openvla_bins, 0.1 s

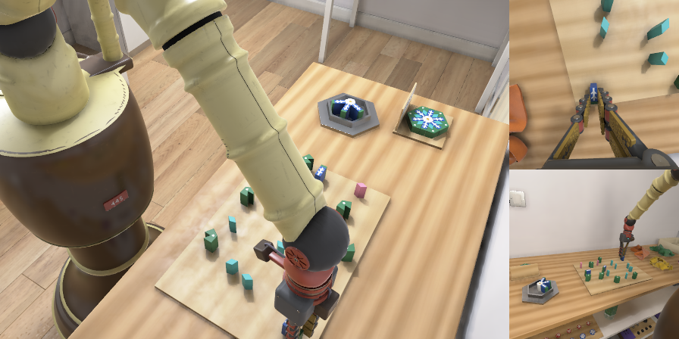R 74 274 726, -1 68 73, 63 -56 53, 13. Camera 773, 1 -68 -74

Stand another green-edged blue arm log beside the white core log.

128 126 126 128 128 128 0
